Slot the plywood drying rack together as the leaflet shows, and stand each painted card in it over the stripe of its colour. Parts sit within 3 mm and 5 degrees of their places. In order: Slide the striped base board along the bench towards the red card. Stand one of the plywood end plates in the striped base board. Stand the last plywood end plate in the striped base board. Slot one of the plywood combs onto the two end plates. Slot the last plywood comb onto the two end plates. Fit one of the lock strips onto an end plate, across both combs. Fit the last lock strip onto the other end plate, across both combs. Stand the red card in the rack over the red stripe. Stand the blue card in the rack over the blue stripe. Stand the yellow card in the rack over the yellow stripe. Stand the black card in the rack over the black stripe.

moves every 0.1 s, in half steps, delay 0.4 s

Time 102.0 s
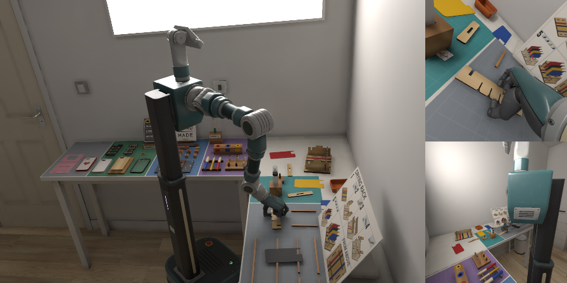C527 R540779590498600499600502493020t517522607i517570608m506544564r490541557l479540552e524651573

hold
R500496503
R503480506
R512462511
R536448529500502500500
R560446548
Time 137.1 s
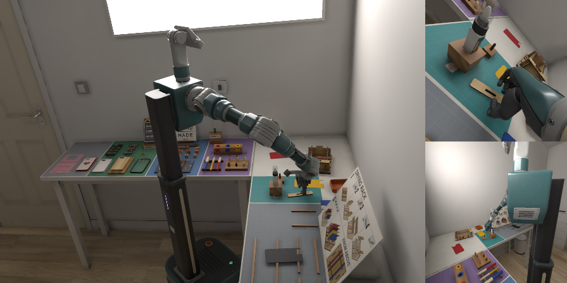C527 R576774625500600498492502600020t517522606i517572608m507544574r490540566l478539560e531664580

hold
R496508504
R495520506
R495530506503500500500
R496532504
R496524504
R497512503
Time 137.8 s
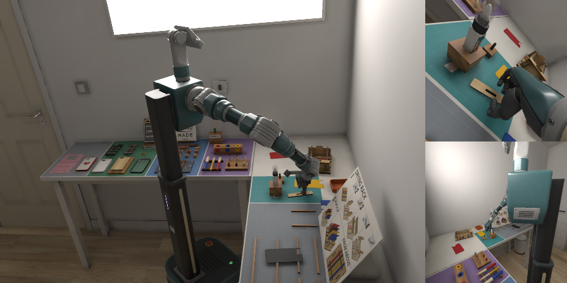C527 R575775626499600498492502600020t517522606i517572608m507544574r490540566l478539560e532665580

hold
R499502499
hold
hold
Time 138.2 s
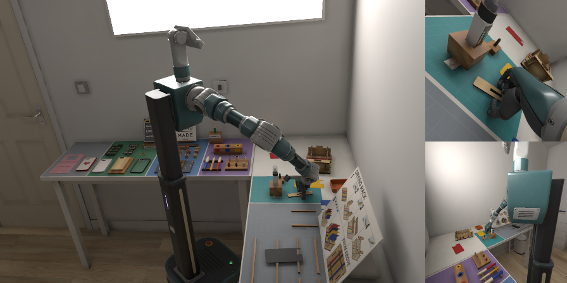C527 R575781627499600499492501600020t517522606i517571607m507544574r490540566l478539560e532670582

R499500499503500500500t500502500i500498501
R500500500506500500500t500505500i500496501
R500502500i500496501
R497502500i500495500
Ri500495500
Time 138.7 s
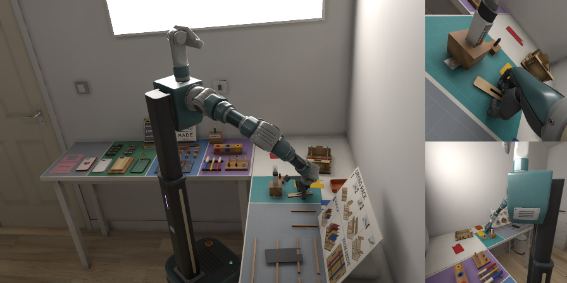C527 R575781627499600499492501600020t517522606i517571607m507544574r490540566l478539560e532670582

Rt500502500i500495500
Rt500502501i500495501
Rt500499500i500500501
Rt501504499i501496498m500500499r500500499l501500499
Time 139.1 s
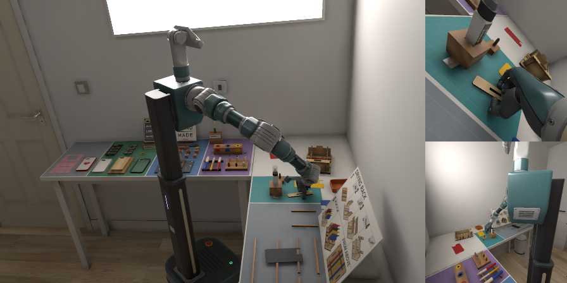C527 R576781627499600502492498600014t517526606i517567608m507544574r490540566l478539560e532671582

Rt501510496i502491495m500500497r500500497l501500497
R496500499t501513495i502488494
R496498502m500500497r500500497
R496498502t501514494i502485493m500500497r500500497l500500498
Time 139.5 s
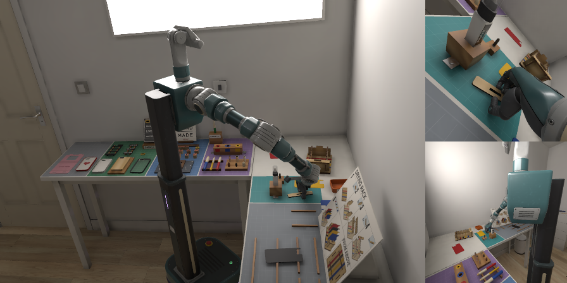C527 R576781627499600502492498600011t517527606i518563608m507544574r490540566l478539560e532671582

R496496502m500500497l501500498
Ri503485492m500500497r500500497l501501498
Rm500500497r500500497l500501498
R497496500
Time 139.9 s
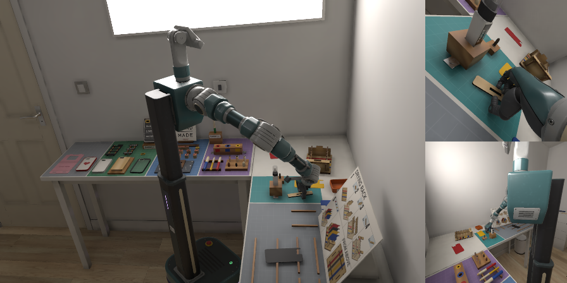C527 R576781627499600502492498600010t517529606i518563608m507544571r490540562l479540557e532671582

Rm500500497r500501498l500500498
R497494500
Rm500501497r499501498l500501498
hold
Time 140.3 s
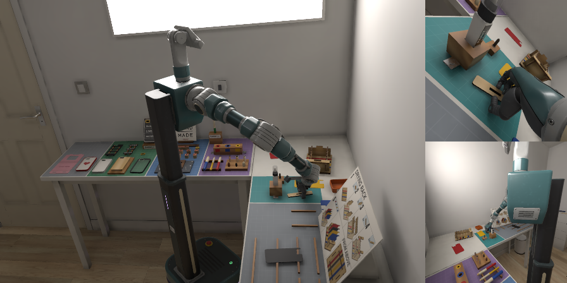C527 R575780627499600502492498600010t517529607i518563608m507544567r491540559l479540554e532670582

hold
R499478504r500502499
R502458510500502500500
R515438531504504498500
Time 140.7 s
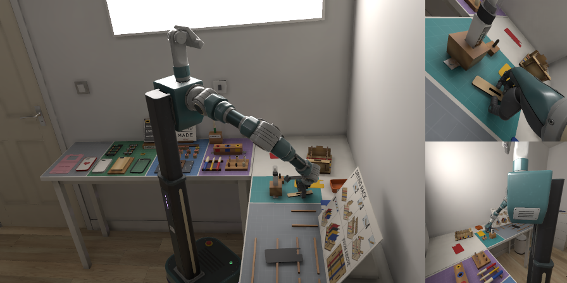C527 R575780627499600502492498600010t518529607i518563608m507544563r490541557l479541552e532670582

R524430553508508500500
R533424567508508500500
R533426570508510500500
R533430572510510498500
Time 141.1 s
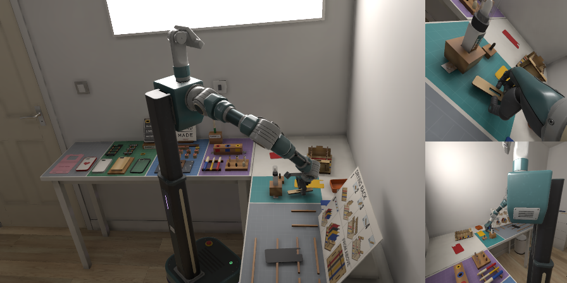C527 R576775628499600502493498600010t518529607i518563608m507545563r490543556l478542551e532667581

R535438574510510498500
R538448579510510498500
R539460584511510500500
R542474586511512500500
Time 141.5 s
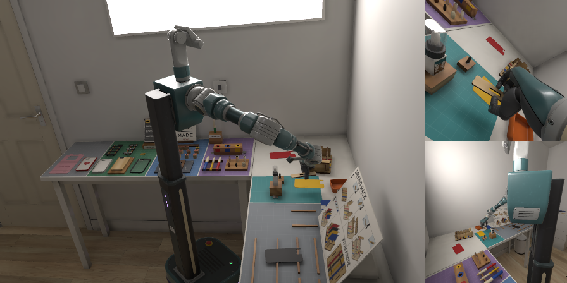C527 R583760641500600508499492600010t518529607i518563608m507545563r490543556l478542551e532663580

R545486589513512498500e530538544
R545492592513512498500
R546496595511512497500
R546504595511514497500
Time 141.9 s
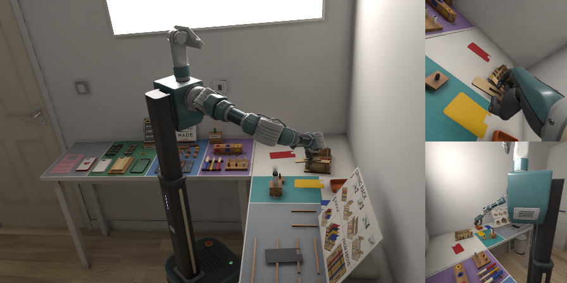C527 R592750658502599515506485599010t518529607i518563608m507545563r490543556l478542551e535666583

R547506593513514498500
R545512592513514498500
R544516593511512497500
R544520593511512497500e524544591
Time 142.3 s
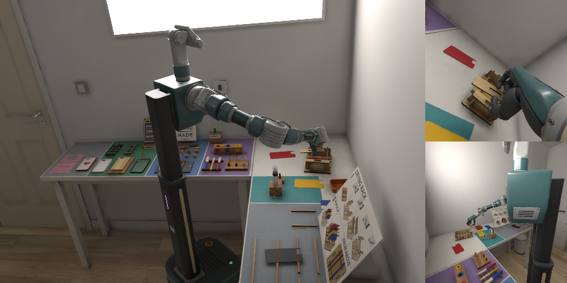C527 R602750677504597523514477596010t518529607i518563608m507545563r490543556l478542551e541674593

R542522589510512498500
R532528565508510497500
R517530538506506497500
R505522513
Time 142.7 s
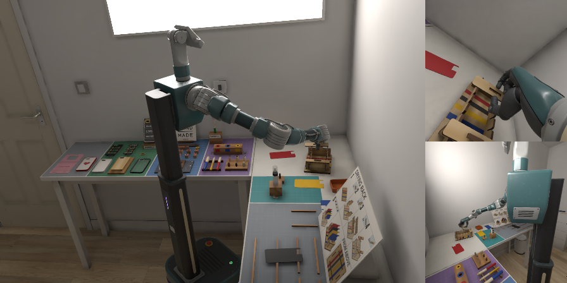C527 R613753697508595530523469592010t518529607i518563608m507545563r490543556l478542551e546684609

hold
hold
hold
hold
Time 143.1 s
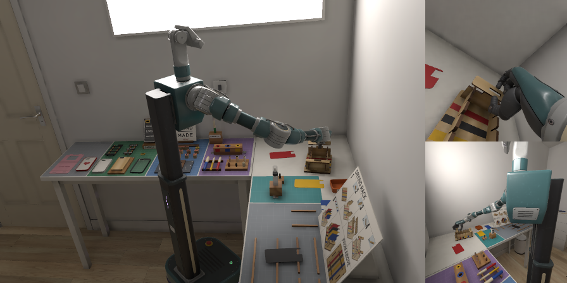C527 R619759709510593534527464589010t518529607i518563608m507545563r490543556l478542551e549692624

hold
R497498500
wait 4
R496502502499500501500
R496506502497500503500
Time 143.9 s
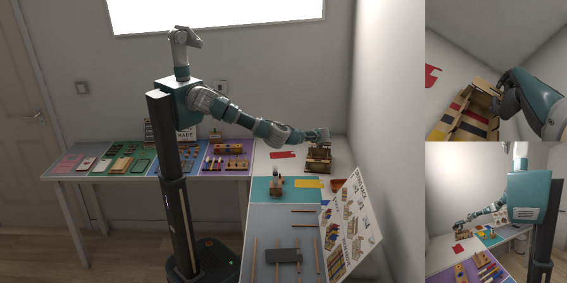C527 R619759709511593534527464589010t518529607i518563608m507545563r490543556l478542551e549693626

R496510504496498504500
R497512506495496506500
R497512506
R497510503
R496506502
R497502500
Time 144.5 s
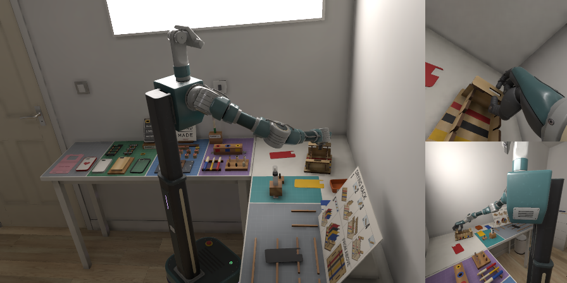C527 R619761709509594533528466590010t518529607i518563608m507545563r490543556l478542551e549693627

R497500500
R497500503
hold
hold
